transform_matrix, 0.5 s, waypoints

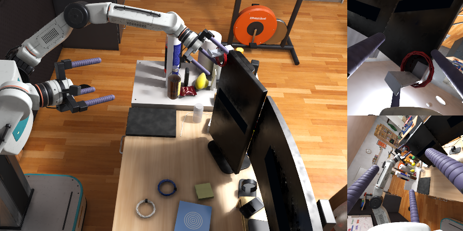R 538 -211 747, 76 60 -23, 59 -80 -12, 116. L 943 161 554, 79 -46 -41, 14 77 -62, 116. Camera 728 -963 1426, 3 68 -73, 100 1 5
right matrix: 0.256 0.592 0.764 0.538 0.049 -0.797 0.602 -0.211 0.965 -0.117 -0.233 0.747; gripper: 0.116
left matrix: -0.601 0.137 0.788 0.943 -0.431 0.774 -0.464 0.161 -0.673 -0.618 -0.406 0.554; gripper: 0.116

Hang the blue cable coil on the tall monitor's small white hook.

right matrix: 0.255 0.592 0.764 0.537 0.050 -0.797 0.601 -0.211 0.966 -0.115 -0.232 0.747
left matrix: -0.603 0.128 0.787 0.877 -0.441 0.768 -0.464 0.183 -0.664 -0.627 -0.407 0.569
